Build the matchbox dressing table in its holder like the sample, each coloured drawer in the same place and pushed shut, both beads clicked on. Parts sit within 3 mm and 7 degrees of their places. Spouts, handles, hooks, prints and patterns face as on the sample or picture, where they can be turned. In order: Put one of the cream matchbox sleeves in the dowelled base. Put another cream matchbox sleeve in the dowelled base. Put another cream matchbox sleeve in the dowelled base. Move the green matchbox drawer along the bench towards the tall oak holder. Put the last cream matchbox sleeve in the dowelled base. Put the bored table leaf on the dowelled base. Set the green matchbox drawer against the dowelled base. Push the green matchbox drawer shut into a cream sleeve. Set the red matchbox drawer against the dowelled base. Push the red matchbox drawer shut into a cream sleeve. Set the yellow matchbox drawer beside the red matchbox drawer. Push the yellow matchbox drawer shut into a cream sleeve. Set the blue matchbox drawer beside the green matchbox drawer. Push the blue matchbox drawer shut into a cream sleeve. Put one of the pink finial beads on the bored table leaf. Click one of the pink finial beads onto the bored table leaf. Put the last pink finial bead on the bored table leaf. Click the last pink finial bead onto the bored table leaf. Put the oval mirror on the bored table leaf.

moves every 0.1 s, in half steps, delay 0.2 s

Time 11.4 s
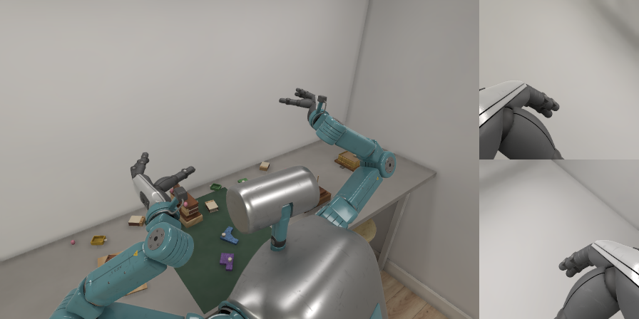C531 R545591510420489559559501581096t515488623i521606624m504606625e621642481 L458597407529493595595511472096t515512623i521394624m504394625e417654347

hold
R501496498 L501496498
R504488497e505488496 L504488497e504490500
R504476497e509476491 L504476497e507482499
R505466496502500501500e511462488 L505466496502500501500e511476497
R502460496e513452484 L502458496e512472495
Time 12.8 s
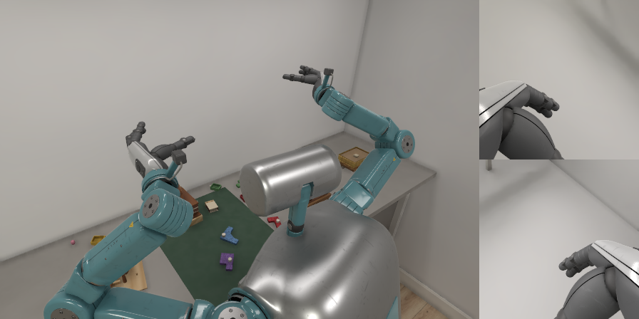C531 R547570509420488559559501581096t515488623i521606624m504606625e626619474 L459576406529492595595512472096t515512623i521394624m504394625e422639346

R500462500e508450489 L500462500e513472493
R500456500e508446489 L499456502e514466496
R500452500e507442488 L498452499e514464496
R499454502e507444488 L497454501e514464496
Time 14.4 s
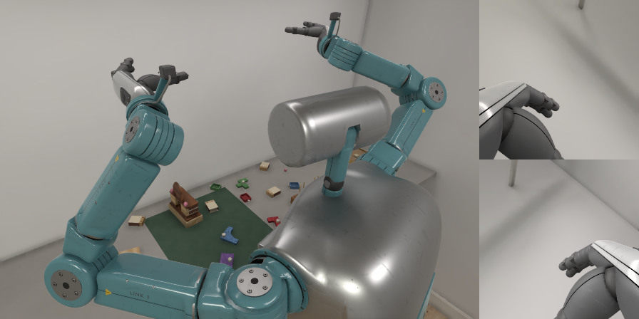C531 R546536510420488559559501581096t515488623i521606624m504606625e632576465 L458542406529493595595511471096t515512623i521394624m504394625e433612343

hold
hold
hold
R501498498
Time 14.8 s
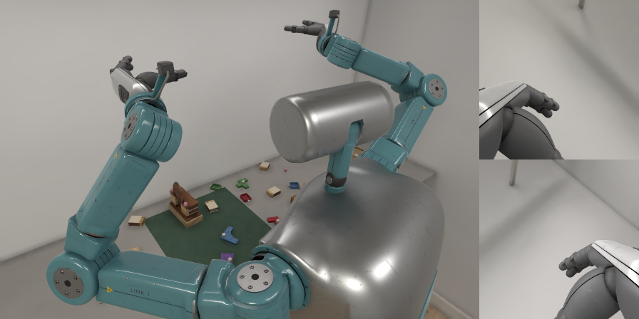C531 R545535510420489559559501581096t515488623i521606624m504606625e632574466 L458541407529493595595511471096t515512623i521394624m504394625e433611344

E503503
E521519
E548543
E571564
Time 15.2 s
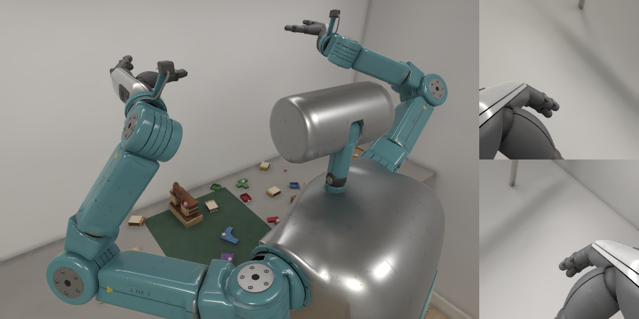C531 R545535510420489559559501581096t515488623i521606624m504606625e632574466 L458541407529493595595511472096t515512623i521394624m504394625e433611344

E576569
E558553
hold
hold
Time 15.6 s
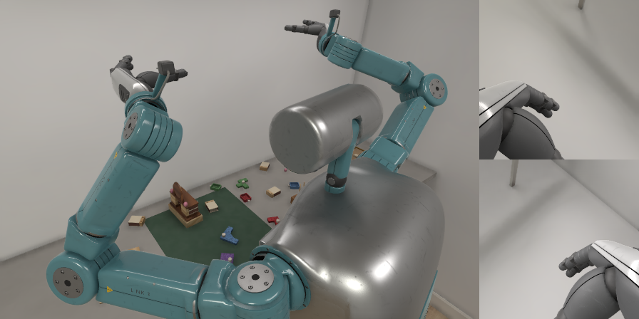C531 R545535510420489559559501581096t515488623i521606624m504606625e632574466 L458541406529493595595511472096t515512623i521394624m504394625e433611344

hold
hold
hold
hold
R500512497496492495500t500501500i500499500m500499500 L490522503494500502500t500499500i500501500m500501500
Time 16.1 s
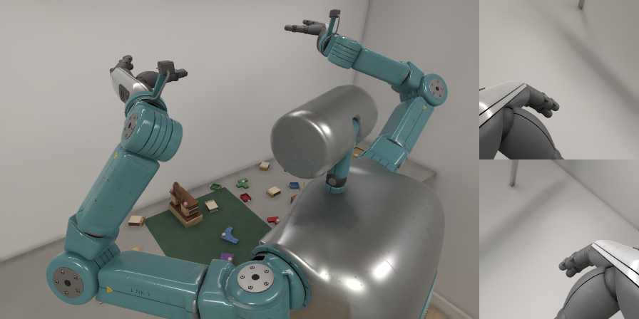C531 R545535510420489559559501581096t515488623i521606624m504606625e632574466 L458541406529493595595511472096t515512623i521394624m504394625e433611344

R499526496494486490500t500506501i500494501m500493500 L480546507487500503500t500494501i500506501m500507500
R500540494491480484500t500511501i500488501m500488500 L468570509481500506500t500489501i500512501m500512500
R500548494489476481500t500515501i500486501m500488500 L462586508477500507500t500485501i500514501m500512500
R498554491489472478500t500513500i500488500m500488500 L457596511474498507500t500487500i500512500m500512500
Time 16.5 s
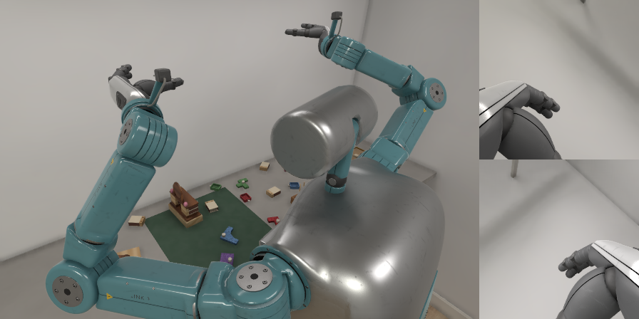C531 R545539509416494554554501584096t515491624i521602625m504603625e633577467 L455547407529499596595511471096t515509624i521398625m504398625e433614342

R498556491489472475500t500512500i500489500m500488500 L455600512472498508500t500488500i500511500m500512500
R498558491491470474500t500506500i500496500m500489500 L454604513470500508500t500496500i500502500m500502500
R496558493492470472500t500506500i500495500m500495500 L455604512470500508500t500482499i500511499m500507499
R496558493493470474500t500502500i500499500m500501500 L457604511471500506500t500497500i500503500m500503500
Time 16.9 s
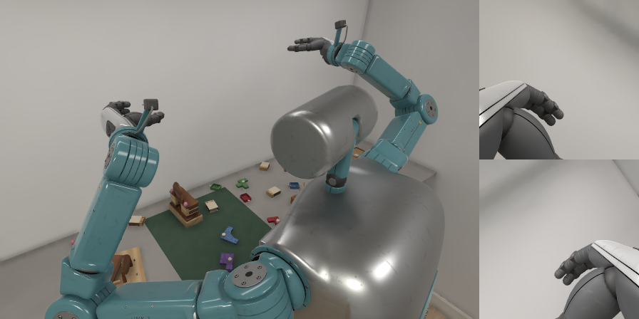C531 R544552506407515533534500594062t515508624i521585626m504585625e634594473 L445571410528521594595510469063t515492624i521414626m504413625e434629330

R496558493495470473500t500511500i500493500m500498500 L458606510472500508500t500490500i500506500m500505500
R495558491496470471500t500501500i500498500 L463608506470498508500t500505500i500498500
R495560491499470472500t500508500i500494500m500496500 L466608500470498508500
R495560491499470472500t500497500i500501500m500499500 L475608495470500508500
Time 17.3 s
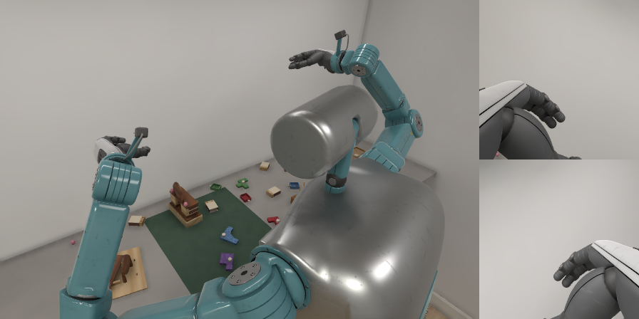C531 R544564504406531515515500599054t515514624i521582626m504584625e632604477 L437591412527538588594509467051t515484624i521419625m504417625e436636324

R495558491499470472500 L481610490470500508500
R495558491502470472500 L487610485468498509500
R495560491505470472500 L492612481468498509500
R493560492506470474500 L499610477470500508500
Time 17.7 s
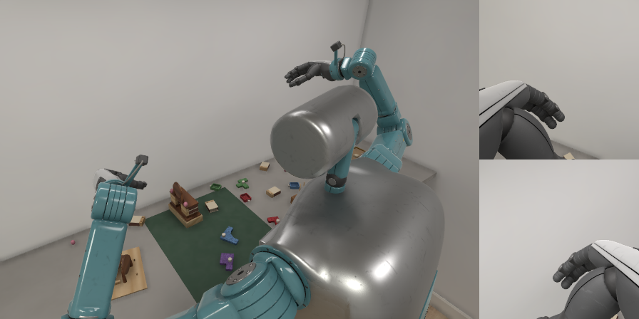C531 R543577502413550495493499600053t515514624i521581626m504582625e628613480 L432615410524558578594507466056t515489624i521417625m504417625e440642315

R491558492506470474500 L504610470470500505500
R488560492509470474500 L507608468470500508500
R486560493511472472500 L510608468470500508500
R483560496512472474500 L510608468470500508500
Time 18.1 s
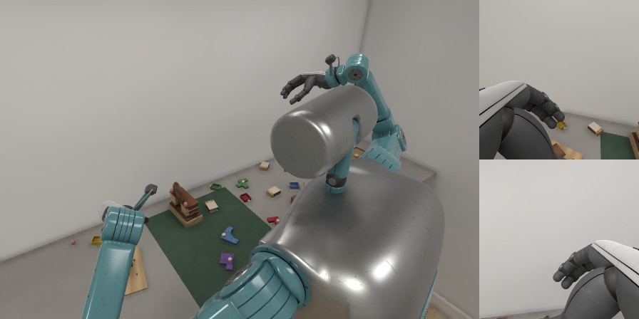C531 R542590499427565480472498596054t515513624i521582626m504582625e625619481 L432638404520575563594504465056t515489624i521417625m504417625e444645305

R482560500513470475500 L510606468471498506500
R476560502515470477500 L509596471473498505500e516506479
R473560505515470477500e510476497 L509584477477500504500e511506485
R468560506517470477500e513456497 L506564482483500504500
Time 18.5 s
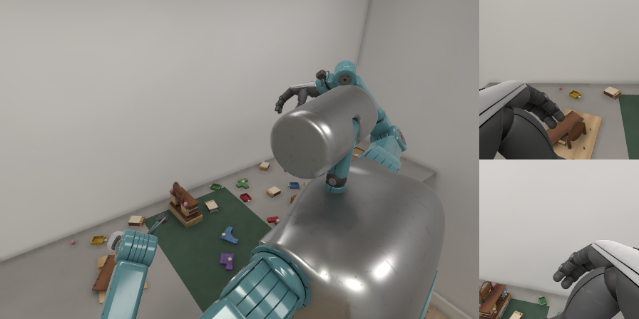C531 R539603498446579473451497587054t515513624i521582626m504582625e625621481 L434661397515587547594502465056t515489624i521417625m504417625e448648298

R467560507517470480500e523430490 L504548486487500503500
R469554510518472484500e530382477 L502524493491500502500
R469552510518476484500e518364474
R465552512520476486500e487386488 L500500500
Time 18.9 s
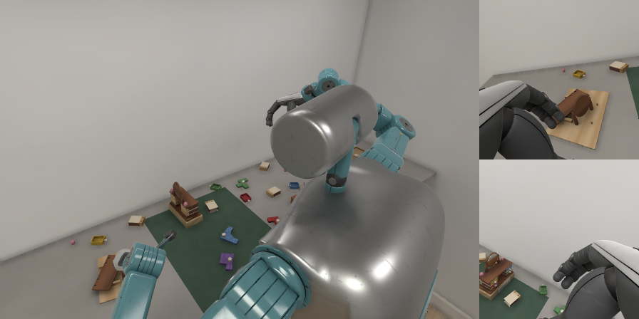C531 R532618500467591474431496572054t515513624i521582626m504582625e630605479 L435674393513593535594500465056t515489624i521417625m504417625e451650296

R459556511521472485500
R458560512522470486500
R457562511524470488500 L500498500
R460562508525470489500
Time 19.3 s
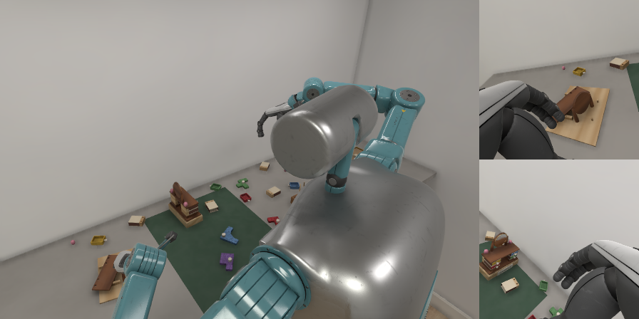C531 R527628502481596481420495559054t515513624i521582626m504582625e627588477 L435674393513593535594500465056t515489624i521417625m504417625e451650296

R461562510526470491500
R462562511525470492500
R464562510525470492500
R464562510526470493500
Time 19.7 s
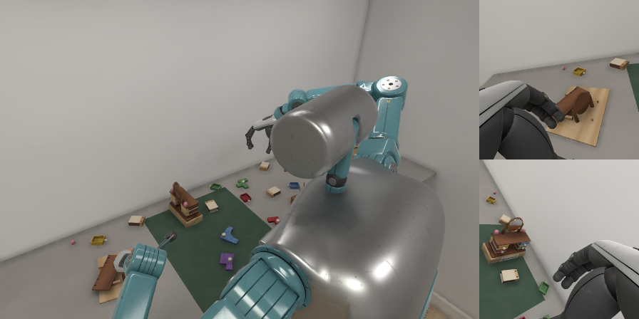C531 R519641505491600496408494539054t515513624i521582626m504582625e616580481 L435674393513593535594500465056t515489624i521417625m504417625e451650296

R465564512527470495500
R465562512527472498500
R467562510528472499500
R470556508526474499500
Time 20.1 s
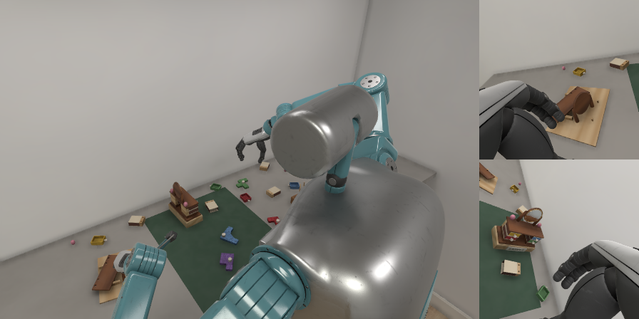C531 R511654508495599513402493517054t515513624i521582626m504582625e603579485 L435674393513593535594500465056t515489624i521417625m504417625e451650296

R474550507521476500500
R477540507517480501500
R482534507515484503500
R488522505510490502500
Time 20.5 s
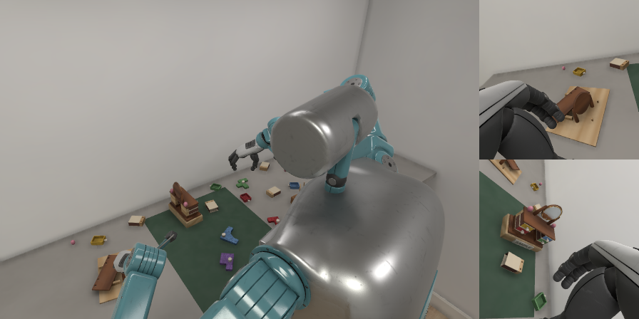C531 R505666510492596529400492498054t515513624i521582626m504582625e593582487 L435674393513593535594500465056t515489624i521417625m504417625e451650296

R497510503504496502500
hold
hold
hold
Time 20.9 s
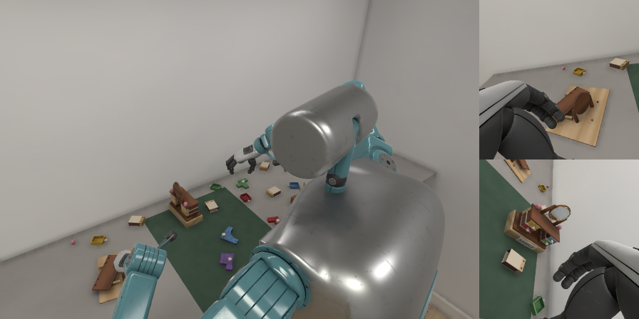C531 R503669511489594533401491491054t515513624i521582626m504582625e592587490 L435674393513593535594500465056t515489624i521417625m504417625e451650296

Re511516504
Re516532507
Re525540508
R500500500e522544507
